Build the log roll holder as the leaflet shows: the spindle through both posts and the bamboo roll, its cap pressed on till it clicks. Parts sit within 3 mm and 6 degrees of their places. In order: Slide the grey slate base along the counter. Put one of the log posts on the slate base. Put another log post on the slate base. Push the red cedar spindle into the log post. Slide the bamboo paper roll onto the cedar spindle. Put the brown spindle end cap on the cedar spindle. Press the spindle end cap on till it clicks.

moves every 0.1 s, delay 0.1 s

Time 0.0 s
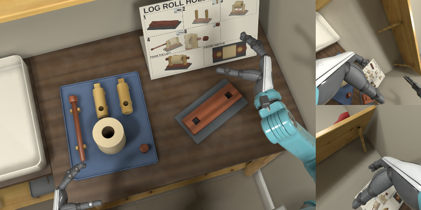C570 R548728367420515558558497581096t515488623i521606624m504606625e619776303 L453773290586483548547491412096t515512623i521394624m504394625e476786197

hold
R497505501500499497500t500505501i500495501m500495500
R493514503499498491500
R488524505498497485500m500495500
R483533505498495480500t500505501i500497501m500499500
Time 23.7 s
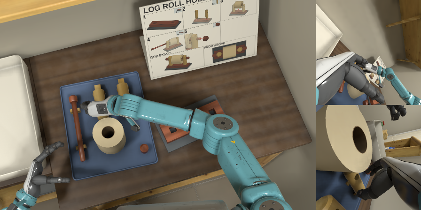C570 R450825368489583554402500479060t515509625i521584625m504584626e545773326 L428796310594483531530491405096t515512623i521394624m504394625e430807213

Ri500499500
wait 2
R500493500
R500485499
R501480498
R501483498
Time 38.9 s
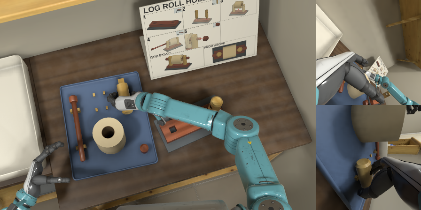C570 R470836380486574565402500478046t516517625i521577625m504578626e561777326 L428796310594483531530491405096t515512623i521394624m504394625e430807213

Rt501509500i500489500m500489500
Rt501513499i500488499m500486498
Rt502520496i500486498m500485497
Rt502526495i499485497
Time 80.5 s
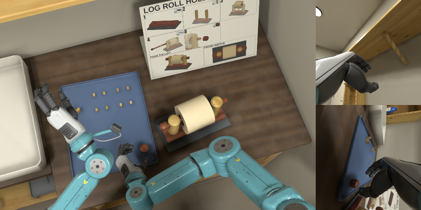C570 R483826322539570560416500555046t515516624i521577625m504577625e550783311 L432739345458523588551586502046t516484624i521423626m504423625e424775247

L500500501
hold
hold
hold
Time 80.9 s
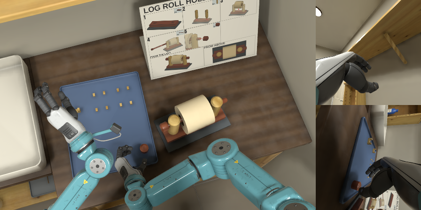C570 R482827322539570560416500554046t515516624i521577625m504577625e549783311 L431739345458523588551586502046t516484624i521423626m504423625e424775247

R504507506
R508514511
R510517514500499499500
R509516514
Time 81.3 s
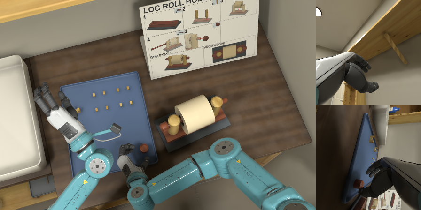C570 R484831325539569560416500554046t515516624i521577625m504577625e551784311 L432739345458523588551586502046t516484624i521423626m504423625e424775247

R508514513500500500500e509500505
R506512511e507499504
R504507507
R502503502
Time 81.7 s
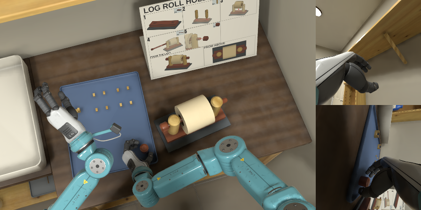C570 R487837330539569561416500554046t515516624i521577625m504577625e555785313 L432739345458522588551586502046t516484624i521423626m504423625e424775247

hold
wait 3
Rt501507500i500493500m500493500
Rt502513500i500489500m500488500
Ri500489500m500488500
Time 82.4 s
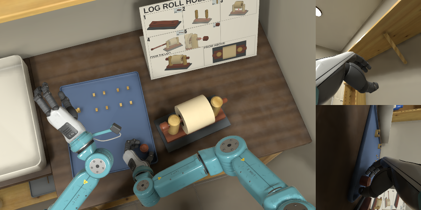C570 R488837330539569561416500554040t515519624i521574625m504574625e556785313 L432739345458523588551586502046t516484624i521423626m504423625e424775247

Rt501508500i500492500m500492500
Rt500505500i500495500m500495500
Rt500508499i500492499m500493499
Rt501511499i500490499m500491499
Rt501514498i499489498m500490498
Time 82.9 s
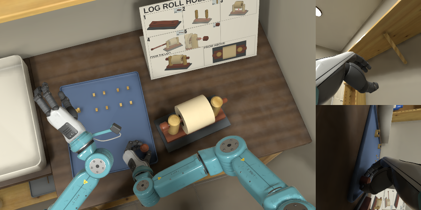C570 R488837330539569561416500554024t516526625i521564626m504564626e556785313 L432739345458522588551586502046t516484624i521423626m504423625e424775247

Rt501518496i499489497m500490496
Rt501521494i499489496m500490494
Ri499492497m501493495
hold
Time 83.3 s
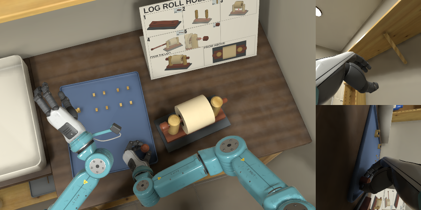C570 R488837330539569561416500554023t516526626i521563626m503563625e556785313 L432739345458522588551586502046t516484624i521423626m504423625e424775247

R500499501
R500488501
R501475502500500501500
R505463506500502503500
